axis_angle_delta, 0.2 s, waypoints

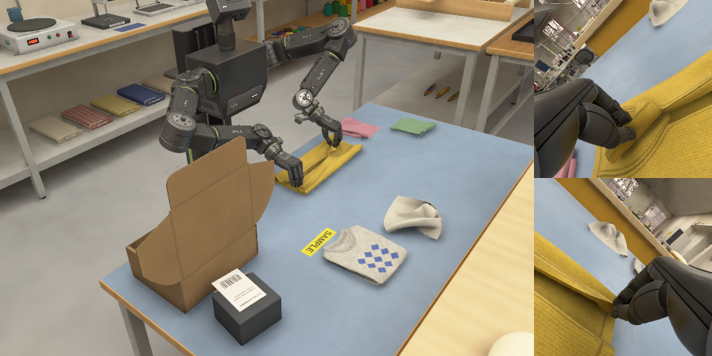R 509 -169 32, 40 0 -91, 91 0 40, 0, tips 10 32 105, 14 42 105, 2 41 105, -10 38 103, -23 40 92. L 472 89 41, 20 5 -98, -95 -23 -20, 0, tips 12 -30 105, 18 -41 105, 6 -41 107, -11 -38 102, -24 -40 92. Base. Camera 1276 -1188 882, -56 63 -55, 76 65 -4

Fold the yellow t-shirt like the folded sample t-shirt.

right position: -0.1 0.1 -0.4; rotation: 0.03 -0.98 -0.21 0.3; gripper: 0.0; thumb: 0.4 2.2 -0.9; index: 0.2 -1.3 -0.5; middle: 0.1 -0.6 -0.3; ring: 0.0 0.1 0.0; little: 0.0 0.0 0.0
left position: -0.5 0.0 -0.8; rotation: 0.01 -0.24 0.97 1.7; thumb: 0.3 -2.1 -0.8; index: -0.2 1.3 -0.6; middle: -0.2 0.8 -0.4; ring: 0.0 -0.1 0.0; little: 0.0 -0.1 0.0
base: 0.0 0.0 0.0
